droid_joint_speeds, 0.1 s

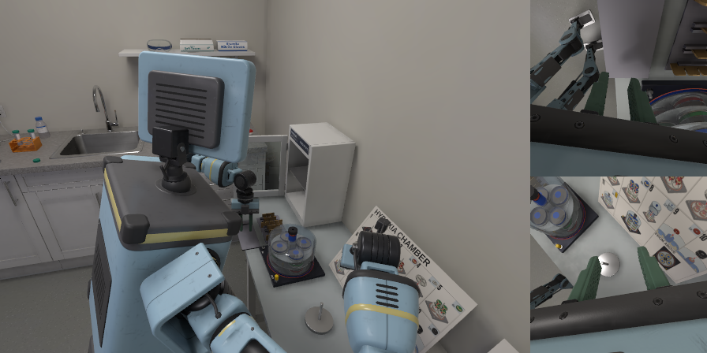R joints 127 84 -90 126 -78 68 3, 427 -314 292, 43 39 -81, 66 -75 -1, 50. L joints 91 57 -84 121 90 -79 -59, 375 208 77, -12 -23 -97, 86 -52 2, 27. Torso joints 468. Base. Camera -72 -628 850, 47 74 -49, 85 -53 2

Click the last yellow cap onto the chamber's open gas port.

[0.00, 0.00, 0.00, 0.00, 0.00, 0.00, 0.01, 0.55, -0.23, 0.50, 0.19, -0.50, 0.57, 0.21, -0.77, 0.76, 0.000, 0.000, 0.000, 0.00]
